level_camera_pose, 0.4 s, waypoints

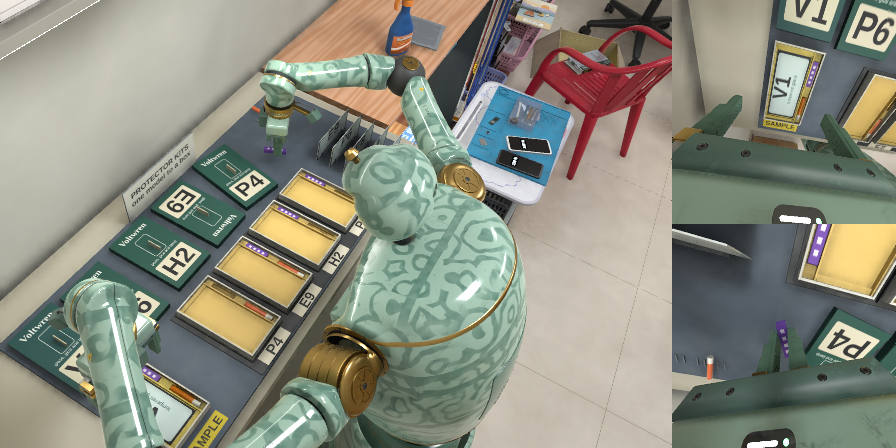R -34 1017 1028, 0 100 1, -5 1 -100, 12. L -238 920 388, 1 100 -1, 50 1 86, 110. Base. Camera 1898, 8 78 62, 99 -11 0
R492754507500600501495501400012 L440730347501600499550501586110 B500500500

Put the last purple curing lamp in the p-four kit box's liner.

R484752469500600500478500402008
